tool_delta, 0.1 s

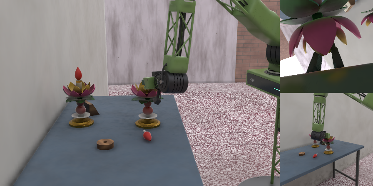R 21 374 1575, -42 19 89, -90 -1 -43, 25. Base. Camera 1333, -1 26 97, 100 2 0

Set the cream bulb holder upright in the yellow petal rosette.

R501500500501500500512 B500500500
